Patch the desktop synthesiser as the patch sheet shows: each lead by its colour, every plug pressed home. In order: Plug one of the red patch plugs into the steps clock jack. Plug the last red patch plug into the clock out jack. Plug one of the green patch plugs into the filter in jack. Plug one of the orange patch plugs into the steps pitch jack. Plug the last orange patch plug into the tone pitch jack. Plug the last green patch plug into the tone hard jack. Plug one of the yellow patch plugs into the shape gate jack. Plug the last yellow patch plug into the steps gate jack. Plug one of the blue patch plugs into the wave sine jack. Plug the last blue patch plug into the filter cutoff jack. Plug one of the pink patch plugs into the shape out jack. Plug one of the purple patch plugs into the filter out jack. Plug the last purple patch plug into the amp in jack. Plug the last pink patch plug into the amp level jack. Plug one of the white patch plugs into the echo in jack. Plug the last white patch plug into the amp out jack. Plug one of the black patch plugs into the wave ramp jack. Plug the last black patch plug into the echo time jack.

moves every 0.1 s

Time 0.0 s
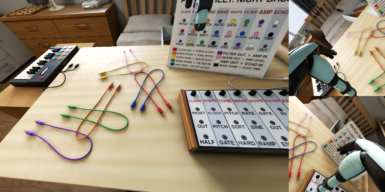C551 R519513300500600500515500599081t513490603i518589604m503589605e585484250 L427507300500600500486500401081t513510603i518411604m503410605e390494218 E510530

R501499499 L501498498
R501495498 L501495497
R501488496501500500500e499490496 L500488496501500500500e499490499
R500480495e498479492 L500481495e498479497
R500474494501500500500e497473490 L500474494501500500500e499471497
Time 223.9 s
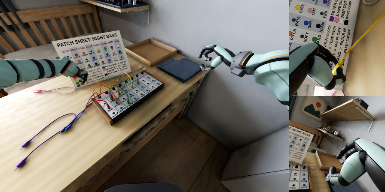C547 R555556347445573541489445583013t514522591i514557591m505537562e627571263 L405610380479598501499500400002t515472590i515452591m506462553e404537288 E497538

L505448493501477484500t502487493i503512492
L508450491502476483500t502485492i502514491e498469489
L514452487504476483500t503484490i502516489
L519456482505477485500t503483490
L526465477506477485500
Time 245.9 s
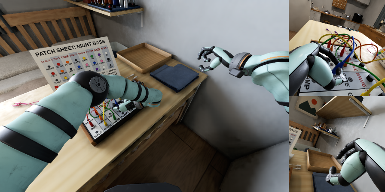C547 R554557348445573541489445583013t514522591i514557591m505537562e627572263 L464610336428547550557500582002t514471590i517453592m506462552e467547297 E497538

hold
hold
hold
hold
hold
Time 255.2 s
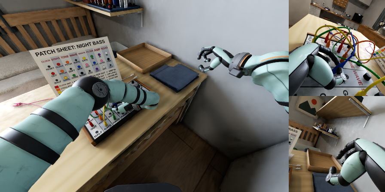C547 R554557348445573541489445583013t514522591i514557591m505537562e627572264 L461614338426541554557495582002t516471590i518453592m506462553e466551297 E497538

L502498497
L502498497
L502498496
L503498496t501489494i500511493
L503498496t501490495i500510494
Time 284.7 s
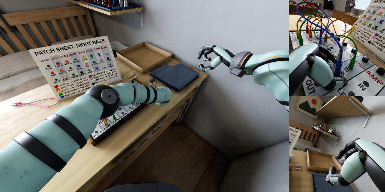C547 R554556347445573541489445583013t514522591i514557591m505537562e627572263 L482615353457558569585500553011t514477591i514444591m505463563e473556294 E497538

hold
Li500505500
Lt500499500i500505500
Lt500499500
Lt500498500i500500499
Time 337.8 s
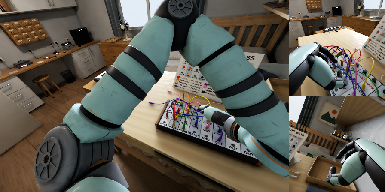C539 R628559260498573568559445560013t514522591i514557591m505537562e606575152 L550581316536574556578508439012t515478591i514443592m505464562e510508315 E550534

L477477531486522513500
L479481534487523514500
L480484536488524516500
L481487538490524517500e441503521
L483489538492524518500e450508516
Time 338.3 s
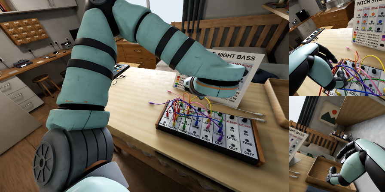C539 R628559260498573568559445560013t514522591i514557591m505537562e606575151 L539572334529594518541505409012t515478591i514443592m505464562e473502330 E550534

L483491538493524519500
L483493538495523520500
L483495537498523520500
L481497535499523519500
L479498533501521518500
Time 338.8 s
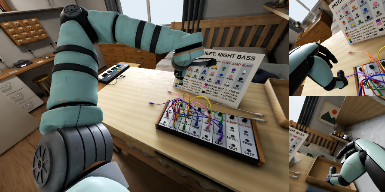C539 R628559260498573568559445560013t514522591i514557591m505537562e606575151 L528570355496600502495502400012t515478591i514443592m505464562e455506333 E550534

L477500532502520518500e485510505
L475502531503518517500e484514506
L473504530505517515500e483515505
L472506528505515514500e482514504
L471507526505512513500
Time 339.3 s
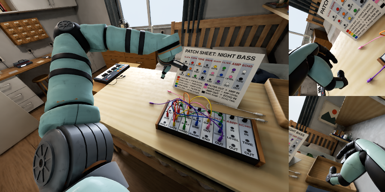C539 R628559260499573568559445560013t514522591i514557591m505537562e606575151 L513572372468594514461500408012t515478591i514443592m505464562e445513335 E550534

L470509524505507511500
L470512523504502509500
L472517522503500505500
L474521519e485518502
L478528515e488518503
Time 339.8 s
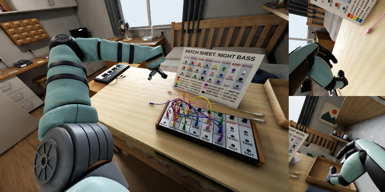C539 R628559260498573568559445560013t514522591i514557591m505537562e606575151 L497581385457588521455500410012t515478591i514443592m505464562e435520335 E550534

L482533511500500500500e495515504
L489536506e502510505
L494538501e508510507
L498539498
L500540496
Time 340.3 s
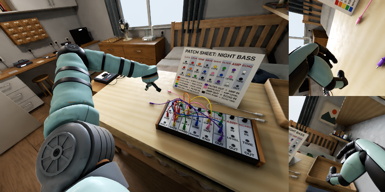C539 R628559260499573568559445560013t514522591i514557591m505537562e607575151 L491602388456587521456499410012t515478591i514443592m505464562e437527338 E550534

L501540495
L502538495
L502532495
L502526496
L501520497
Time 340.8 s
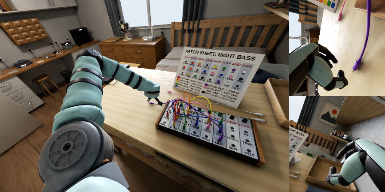C539 R628559260499573568559445560013t514522591i514557591m505537562e606575151 L493622386456587521456499410012t515478591i514443592m505464562e446533343 E550534

L500513497
L500506498
hold
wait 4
L500498499
hold
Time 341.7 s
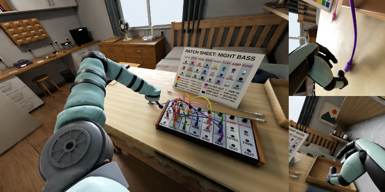C539 R628559260499573568559445560013t514522591i514557591m505537562e606575151 L493626386457588521455499410012t515478591i514443592m505464562e448535344 E550534

hold
hold
L499499499500502499500
L499500498500503498500
L499503498499503498500
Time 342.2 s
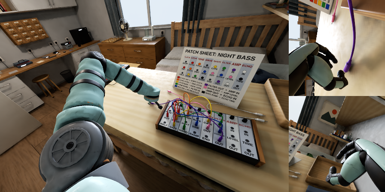C539 R628559260499573568559445560013t514522591i514557591m505537562e606575151 L493627385459588522453500412012t515478591i514443592m505464562e447535344 E550534

L499506498499503498500
L499508499
L499509499500501500500e509503502
L500508499500501500500e512499502
L500504499e512497501
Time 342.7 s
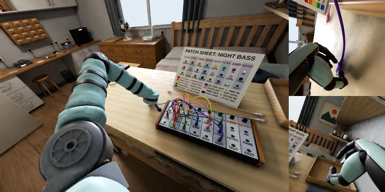C539 R628559260499573568559445560013t514522591i514557591m505537562e607575151 L493632385461589523450500413012t515478591i514443592m505464562e449536345 E550534

L499502499e509498501
Le506501501
hold
L500499499
hold
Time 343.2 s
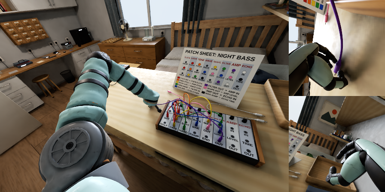C539 R628559260499573568559445560013t514522591i514557591m505537562e607575151 L493633385461589523450500413012t515478591i514443592m505464562e452536345 E550534

hold
L499498500t500497500i500503500
Lt500495500i500505500
hold
Li501505500
Li501505500
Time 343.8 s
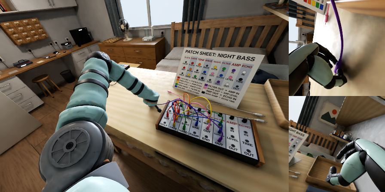C539 R628559260499573568559445560013t514522591i514557591m505537562e607575151 L493633385461589523450500413005t515473591i515448592m505464562e451536345 E550534

Lt500499500i501505500
Lt500498500i500505500
Lt500498498i500503498
Lt501491494i502509493m500500498
Lt502484490i504515488m500500497
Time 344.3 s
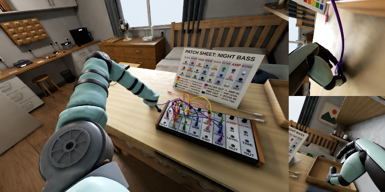C539 R628559260499573568559445560013t514522591i514557591m505537562e606575151 L493633385461589523450500413002t515473590i516452591m505464562e451536345 E550534

Lt502483490i503516488
Lt502482490i503517488m500500497
Lm500500497
hold
Li503518488m500500497
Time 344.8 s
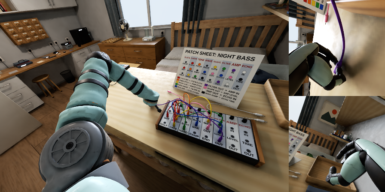C539 R628559260499573568559445560013t514522591i514557591m505537562e606575151 L493633385461589523450500413001t515472590i516452591m505464557e451536345 E550534

hold
hold
Lt503482489m500500498
hold
L500497499
